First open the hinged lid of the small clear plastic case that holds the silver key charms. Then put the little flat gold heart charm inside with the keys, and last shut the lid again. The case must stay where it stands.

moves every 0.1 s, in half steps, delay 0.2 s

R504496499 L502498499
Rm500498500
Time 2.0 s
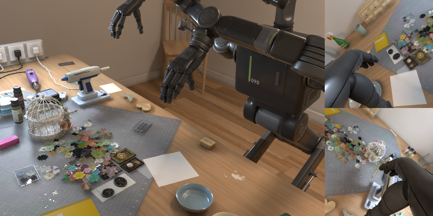C528 R471582556500600500423500436096t515488623i521606624m504606625r487607622l472604602e535561629 L515599461500600500577500564096t515512623i521394624m504394625r487393622l472396602e593558423

Ri498500500m500481499r500489501l500498501
R503498501i496500500m500456485r500458494l502476507 L504498501
Ri495500500m502446462r502437467l506446496
Rm502461457r503451448l507440468
Ri498500500m502484471l505464455
Rl501491466
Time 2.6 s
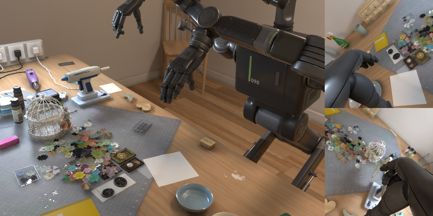C528 R471582556500600500423500436079t515488623i517606624m504559607r488560612l474574609e535561629 L515599461500600500577500564096t515512623i521394624m504394625r487393622l472396602e593558423

Rm500499494l500501485
Rm500500495r500501495
R502500499l500500497
R503506501499502498500
R502518506501508496500e495514504
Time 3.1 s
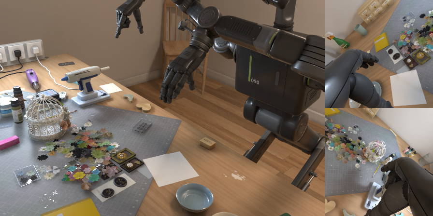C528 R471582556500600500423500436072t515488623i515606624m506543575r490539569l479539561e535561629 L515599461500600500577500564096t515512623i521394624m504394625r487393622l472396602e593558423

R501534508499512492500e492526507
R501552510500516487500e488536508
R503564510500520485500e485544507
R506576504501524483500e480550504
R507586496503526482500e475556502
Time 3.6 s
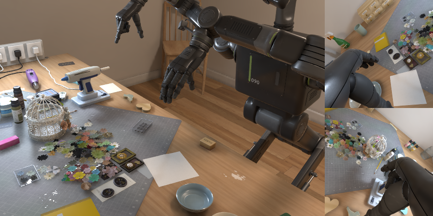C528 R471588557506600499419504442072t515488623i515606624m506543574r490540566l478539559e533566630 L515599461500600500577500564096t515512623i521394624m504394625r487393622l472396602e593558423

R511592488505526482500e470560497
R514592477505526484500e463562489
R518590465504526486500e461560483
R523586453507524489500e455560477
R526578443509522495500e452552469
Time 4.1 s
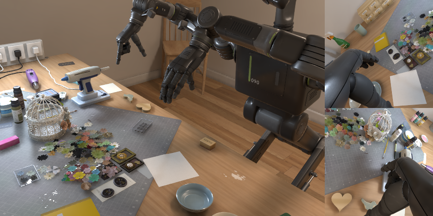C528 R473610556520598498410518460072t515488623i515606624m506543574r490540566l478539559e527579630 L515599461500600500577500564096t515512623i521394624m504394625r487393622l472396602e593558423

R528568436509518501500
R529558434508516506500e452534456 Le499500504
R529546434507516508500e451526453 Le499498504
R528532436504514513500e453512452
R527524441504512518500e457508451
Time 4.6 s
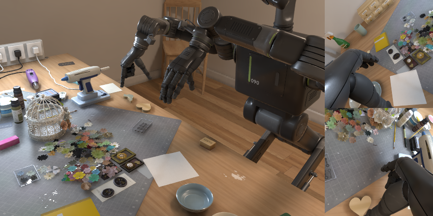C528 R479629542524597500405523478072t515488623i515606624m506543574r490540566l478539559e515592622 L515599461500600500577500564096t515512623i521394624m504394625r487393622l472396602e593558423

R523514447502508520500e463502455
R522506451502508518500e466496458
R519504462499506517500e475490460
R516500470499504515500e480494471
R512498477498502513500e486492477
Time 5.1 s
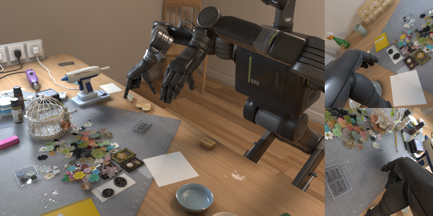C528 R484635529510599501401510488072t515488623i515606624m506543574r490540566l478539559e505593610 L515599461500600500577500564096t515512623i521394624m504394625r487393622l472396602e593559423

R510496484499502509500e490496480
R505494490500502506500e493494492
R505498496
hold
hold
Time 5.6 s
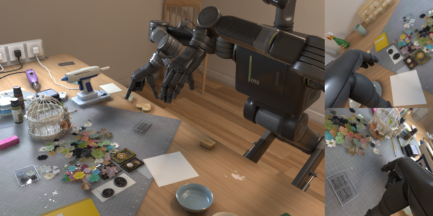C528 R486635523500600500400500491072t515488623i515606624m506543574r490540566l478539559e502591604 L515599461500600500577500564096t515512623i521394624m504394625r487393622l472396602e593558423

hold
hold
hold
R504496499
hold
R504494499
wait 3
R503502501t500504501i500497501 L514498491
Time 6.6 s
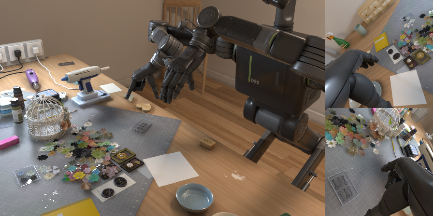C528 R486635523500600500400500491072t515488623i515606624m506543574r490540566l478539559e502591604 L515599461500600500577500564096t515512623i521394624m504394625r487393622l472396602e593558423

R504508501t500509502i500491502 L527498481
R504518501t500512501i500489501 L549498463
R504524499t500512499i500488498 L566496452
R502530499t500510495i500489492 L581498438
R502532499t500510489i500488485 L586498435
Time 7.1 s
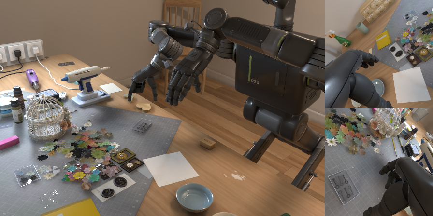C528 R486637523500600500400500491055t515499625i515594625m506543574r490540566l478539559e502592604 L521599457500600500577500564096t515512623i521394624m504394625r487393622l472396602e597559420

R502534499t501511484i501489485 L590498433
R502532499t500505491i500497493 L590498433
R502532499t500505493i500498497 L592498433
R503532501t499505499i500496499m500500499r500500499 L589498432e609516465
R502532499t500501498i500499499m500500501r500501500 L589498432
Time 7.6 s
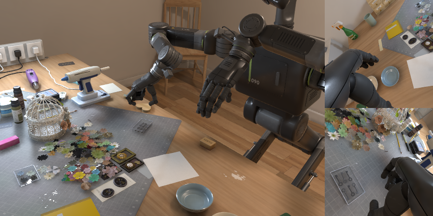C528 R486646523500600500400500491032t516514610i516579609m506543574r490540566l478539559e502594604 L542599441500600500577500564096t515512623i521394624m504394625r487393622l472396602e619562406

R503534501t500504498i500496498m501500500 L589498432
R504532499t500499499i500501500m500500501r500500501 L587500437
R503530501t500499499 L579500443
R500522500 L559498456
R501514502i500501500 L538496473
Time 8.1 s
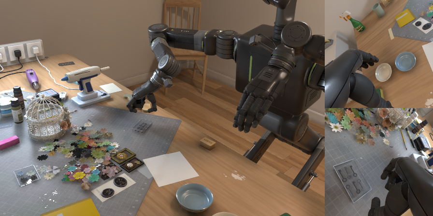C528 R486654523500600500400500490026t516518607i516575607m506543574r490540566l478539559e502597604 L563600424500600500577500564096t515512623i521394624m504394625r487393622l472396602e646568399

L519498488
hold
hold
hold
hold
R502498499
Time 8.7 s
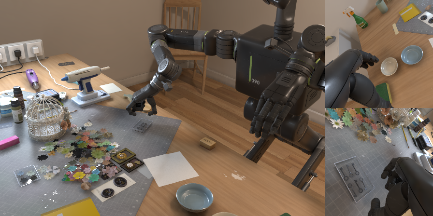C528 R486657523500600500400500491028t516517607i516577608m506543575r490540567l478539559e502598604 L570600419500600500577500564096t515512623i521394624m504394625r487393622l472396602e657572399

L504496501
hold
L503496501
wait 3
R503500501
R501504502
R500508500
R500510500
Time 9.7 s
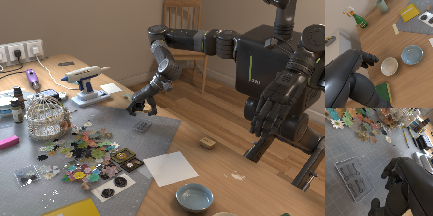C528 R486657523500600500400500491028t516517607i516577608m506543575r490540567l478539559e502598603 L570599419500600500577500564096t515512623i521394624m504394625r487393622l472396602e657572399

R500512500
R501510502
R503510501
R502510499
R502510499
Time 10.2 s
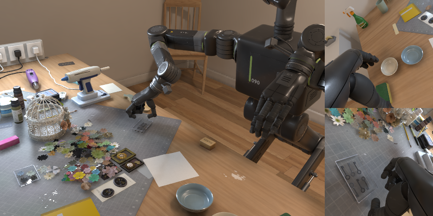C528 R486660523500600500400500491028t516517607i516577608m506543575r490540567l478539559e501599603 L570599419500600500577500564096t515512623i521394624m504394625r487393622l472396602e657572399

R500508500
R503508501
R503508501
R503506501
R501504502
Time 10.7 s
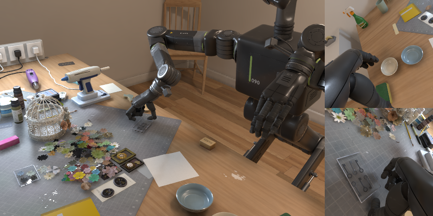C528 R486663523500600500400500491028t516517607i516577608m506543575r490540567l478539559e501600603 L570599419500600500577500564096t515512623i521394624m504394625r487393622l472396602e657572399

R502504499
R502504499
R502504499
R503496501
hold
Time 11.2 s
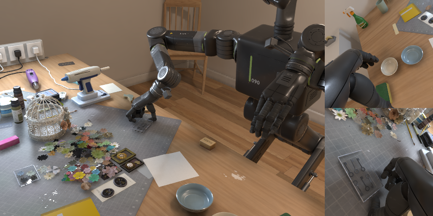C528 R486665523500600500400500491028t516517607i516577607m506543575r490540567l478539559e501601602 L570599419500600500577500564096t515512623i521394624m504394625r487393622l472396602e657572399

hold
R501498502
hold
hold
R499498498
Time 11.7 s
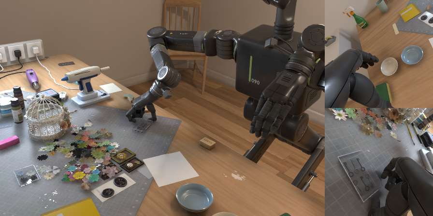C528 R486665523500600500400500491028t516517607i516577608m506543575r490540567l478539559e501600603 L570599419500600500577500564096t515512623i521394624m504394625r487393622l472396602e657572399

R498498494
R497496490
R497496490
R498494494
R499492498
R502488499
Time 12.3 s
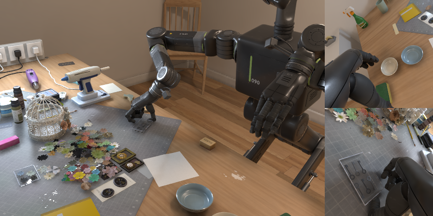C528 R485664521500600500400500491028t516517607i516577608m506543575r490540567l478539559e501601601 L570599419500600500577500564096t515512623i521394624m504394625r487393622l472396602e657572399

R502484499
R502478499
R499474498
R499468496
R498464494
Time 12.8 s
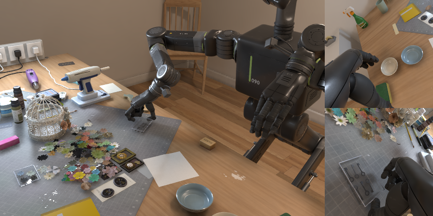C528 R485662521500600500400500491028t516517607i516577608m506543575r490540567l478539559e500600601 L570599419500600500577500564096t515512623i521394624m504394625r487393622l472396602e657572399

R496458489
R495456483
R490456476
R488456470
R485458467
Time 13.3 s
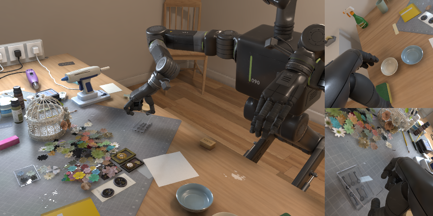C528 R484653519500600500400500491028t516517607i516577608m506543575r490540567l478539559e499598600 L570599419500600500577500564096t515512623i521394624m504394625r487393622l472396602e657572399

R484462463
R483470459
R482476457
R481482454
R479486454
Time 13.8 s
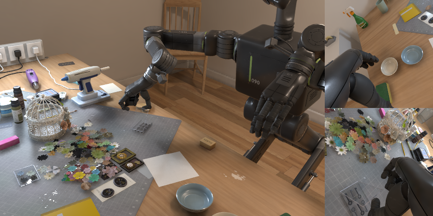C528 R479644509500600500400500491028t516517607i516577608m506543575r490540567l478539559e495596589 L570599419500600500577500564096t515512623i521394624m504394625r487393622l472396602e657572399

R480494456
R483500459
R485504465e493496464
R486506471
R492502482
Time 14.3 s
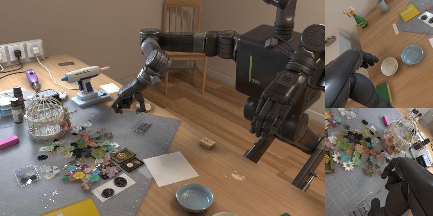C528 R475642499500600500400500491028t516517607i516577608m506543575r490540567l478539559e493596581 L570599419500600500577500564096t515512623i521394624m504394625r487393622l472396602e657572399

hold
hold
hold
hold
hold
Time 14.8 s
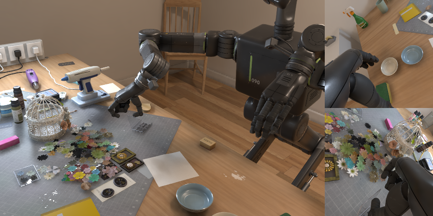C528 R473643495500600500400500491028t516517607i516577608m506543575r490540567l478539559e492595576 L570599419500600500577500564096t515512623i521394624m504394625r487393622l472396602e657572399

R501498502
hold
hold
R501498502
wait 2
R501488504t499494506i499505506
R504478505t499492509i499505508
R507462502500502500500i499506507
R508454493499506503500
R512460467499512504500
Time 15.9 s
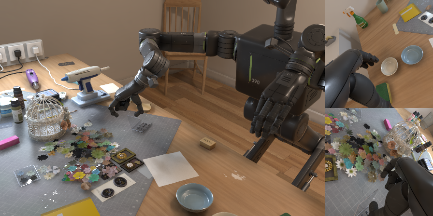C528 R473641496500600500400500491037t515510614i515582615m506543575r490540567l478539559e492595577 L570599419500600500577500564096t515512623i521394624m504394625r487393622l472396602e657572399

R518476438501520508500
R523496407501528510500e495486372
R527512393502534512500e506470353
R524522398501530510500e517464362
R521530409501522508500e526470378
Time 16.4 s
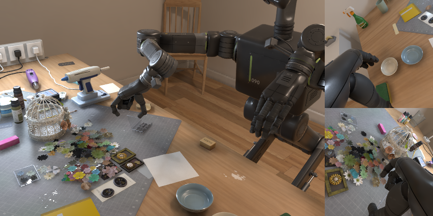C528 R476635482495600501400495506040t515509616i515585617m506543575r490540567l478539559e491592562 L570599419500600500577500564096t515512623i521394624m504394625r487393622l472396602e657572399

R517542429500514506500e525496408
R514554445e522518430
R511560457
R509554462
R507540470
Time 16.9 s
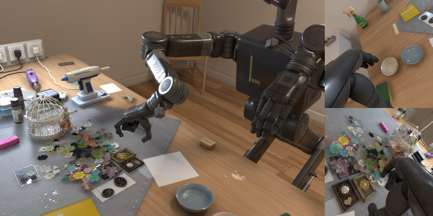C528 R481646463490599503403489520040t515509616i515585617m506543575r490540567l478539559e496588535 L570599419500600500577500564096t515512623i521394624m504394625r487393622l472396602e657572399

R507526481
R504512492
R502504499
hold
hold
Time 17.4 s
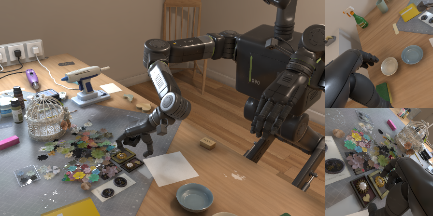C528 R482654457490599503403489520040t515509616i515585617m506543575r490540567l478539559e499593527 L570599419500600500577500564096t515512623i521394624m504394625r487393622l472396602e657572399

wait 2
R497500503
R493504504
R491508505500502500500
R491508505
R495508504
R499510503
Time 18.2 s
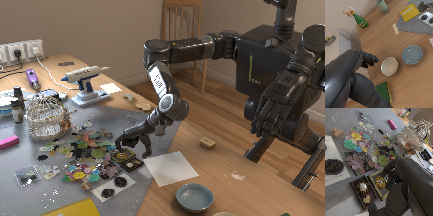C528 R481655457490599503403489521040t515509616i515585617m506543575r490540567l478539559e499594528 L570599419500600500577500564096t515512623i521394624m504394625r487393622l472396602e657572399

R501510502
R501510502
R501508502
R501508502
R501506502
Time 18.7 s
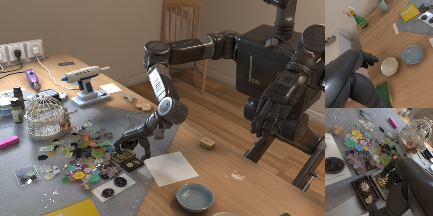C528 R480658457490599503403489521040t515509616i515585617m506543575r490540567l478539559e499595528 L570599419500600500577500564096t515512623i521394624m504394625r487393622l472396602e657572399

R501504502
R501504502
R501504502
hold
R501498502
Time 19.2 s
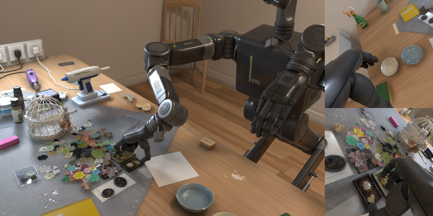C528 R480660457490599503403489521040t515509615i515585617m506543575r490540567l478539559e499596527 L570599419500600500577500564096t515512623i521394624m504394625r487393622l472396602e657572399

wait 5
R499496504
R497494505
R495494504
R494496502
R494498502
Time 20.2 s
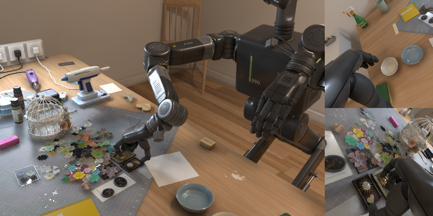C528 R480659458490599503403489521040t515509615i515585617m506543575r490540567l478539559e499596527 L570599419500600500577500564096t515512623i521394624m504394625r487393622l472396602e657572399

R497502503
hold
R499502503
R499500503
R497502503
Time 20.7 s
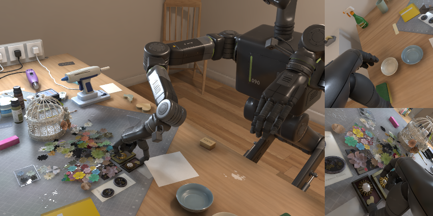C528 R479660458490599503403489521040t515509615i515585617m506543575r490540567l478539559e499596528 L570599419500600500577500564096t515512623i521394624m504394625r487393622l472396602e657572399

R497500503
R495500504
R495500504
R495500504
R495498504
hold
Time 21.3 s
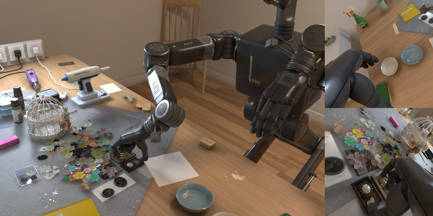C528 R478660458490599503403489521040t515509615i515585617m506543575r490540567l478539559e499596528 L570599419500600500577500564096t515512623i521394624m504394625r487393622l472396602e657572399

R499494503
R501492502
R503492501
R503494501
hold
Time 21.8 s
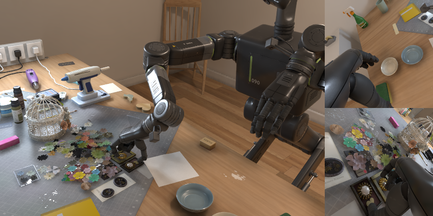C528 R477660458490599503403489521040t515509615i515585617m506543575r490540567l478539559e499596528 L570599419500600500577500564096t515512623i521394624m504394625r487393622l472396602e657572399

hold
hold
R501494502t501506492i501494492
R501490502t502512491i502489491
R503488503505500496500t502512493i502489493
R507488502513500494500t501509497i501490498
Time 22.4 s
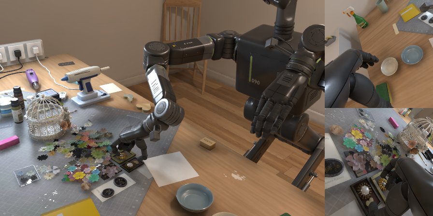C528 R478659458490599503403489521033t516513611i515580612m506543575r490540567l478539559e499596528 L570599419500600500577500564096t515512623i521394624m504394625r487393622l472396602e657572399

R513492500520500490500t501510499i501490500
R515496500525500488500i501495500
R516500499529502486500i501495500
R516502499531500486500t500499500i500499499
R516504499531500486500t500499498i501493497m500500498r500500498l501501499
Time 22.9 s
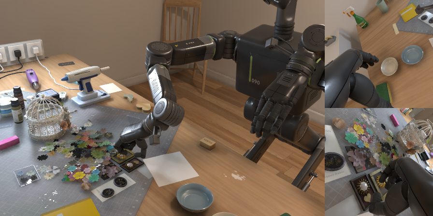C528 R480658458497599517402493520010t517529606i518566608m506543575r490540567l478539559e501595524 L570599419500600500577500564096t515512623i521394624m504394625r487393622l472396602e657572399

R515504501527500487500t500498500i500498500m500500499r500500499l501500500
R513502502520500491500t500502500
R507500502513500496500t501509498i501494498m500500499r500500499l500500499
R503498503t500501500i500501500m500500501r500500501l500500501
R501498502502500499500t500500501l500500501
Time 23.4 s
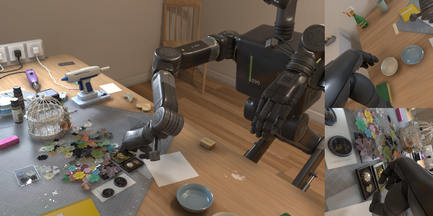C528 R484658458506592538402499519008t518530606i518562607m506543573r490540565l479539559e508596513 L570599419500600500577500564096t515512623i521394624m504394625r487393622l472396602e657572399

hold
R501498502
hold
R503500501
R503504501500496500500
R503508501500494500500
R501510504
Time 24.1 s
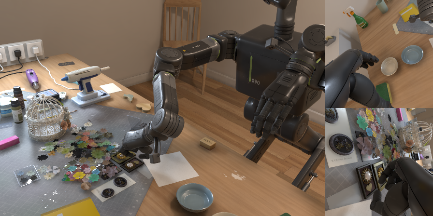C528 R484659458507591540402499519006t518532606i518563607m506543574r490540566l479539560e509596512 L570599419500600500577500564096t515512623i521394624m504394625r487393622l472396602e657572399

R499510504
R499510504
R501508502
R501506502
R501504502
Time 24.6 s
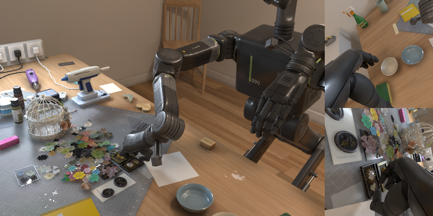C528 R484661458506591540401499517006t518532606i518563607m506543574r490540566l479539560e509597512 L570599419500600500577500564096t515512623i521394624m504394625r487393622l472396602e657572399

R501504502
R501504502
hold
R501498502
hold
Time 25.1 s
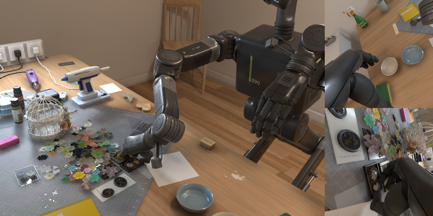C528 R485663458506591540401499517006t517532606i518563607m506543574r490540566l479539560e509598512 L570599419500600500577500564096t515512623i521394624m504394625r487393622l472396602e657572399

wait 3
Rt500499500
R499498504
hold
R499500504
Rt501500501
R501502502
hold
R501504504
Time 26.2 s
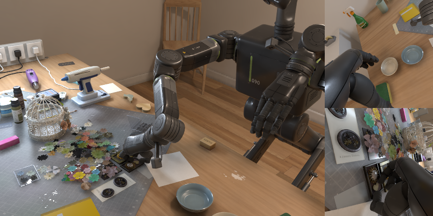C528 R484663458506591540401499517007t517531606i518563607m506543574r490540566l479539560e509598512 L570599419500600500577500564096t515512623i521394624m504394625r487393622l472396602e657572399

hold
hold
R499504504499500498500
hold
R499504504499502498500
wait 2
